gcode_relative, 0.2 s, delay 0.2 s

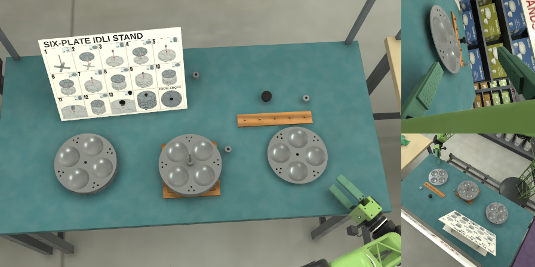R 1068 -14 81, -4 100 -6, 0 6 100, 92. Base. Camera 502 -48 1497, 23 27 -93, 79 -62 1

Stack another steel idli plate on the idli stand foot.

G91 G1 X-0.7 Y9.6 Z-10.0
